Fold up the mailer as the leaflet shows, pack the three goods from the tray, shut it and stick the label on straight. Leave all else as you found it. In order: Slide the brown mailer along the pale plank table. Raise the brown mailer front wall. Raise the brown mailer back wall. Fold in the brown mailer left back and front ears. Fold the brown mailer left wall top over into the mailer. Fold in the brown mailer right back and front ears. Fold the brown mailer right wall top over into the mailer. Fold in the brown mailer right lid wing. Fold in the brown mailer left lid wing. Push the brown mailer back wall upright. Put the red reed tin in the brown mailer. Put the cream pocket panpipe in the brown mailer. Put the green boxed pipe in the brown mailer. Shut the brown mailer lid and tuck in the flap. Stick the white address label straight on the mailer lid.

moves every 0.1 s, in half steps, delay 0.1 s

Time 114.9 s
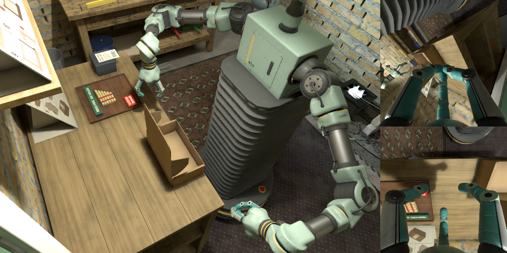C552 R472722471500600500499500400067t500458646i536521647m464521647e482671541 L560722336465571561535571439000t500506646i506495647m493495647e641684336

Lt500497498m506502497
R500502502 B500499500
B504492499
B510478498
Lt500497499 B515464498
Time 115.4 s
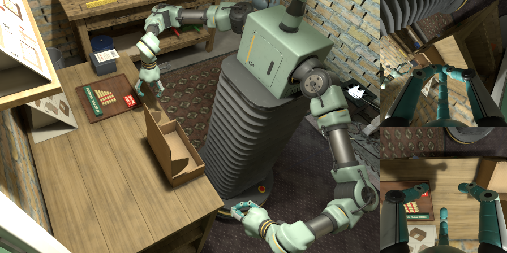C552 R472721472500600500499500400067t500458646i536521647m464521647e481671542 L559722336465570562535571439000t500506646i506494647m494494647e640683337

B519455497
B521451496
B519454496
B515465497
B509479498
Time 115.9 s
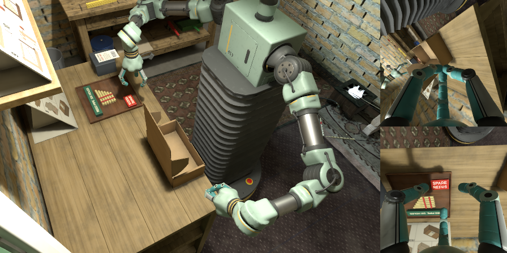C552 R450722489500600500497500400067t500458646i536521647m464521647e462671558 L536722353466571562535570438000t500506646i506494647m494494647e619684350

hold
hold
hold
hold
Li496503497m505503497
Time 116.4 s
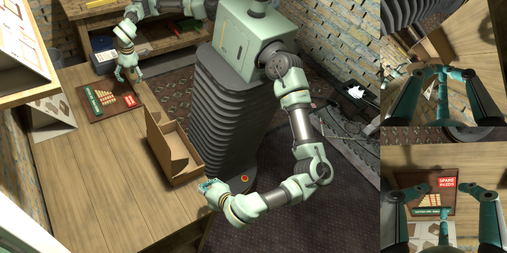C552 R447722492500600500497500400067t500458646i536521647m464521647e457671561 L532722355466571562534571438000t500506646i506494647m494494647e614683354

hold
hold
Li496503498
hold
hold
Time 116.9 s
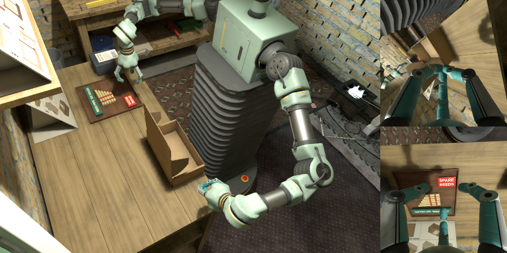C552 R446722492500600500497500400067t500458646i536521647m464521647e457671561 L532722356466571562534571438000t500506646i507494647m493495647e614683354

hold
Lt500496499
hold
R501510504e498506496 L501510504e496506499
R500526502e498522496 L501526504t500497498e496524499
R502548502e498540496 L502546502e496542499
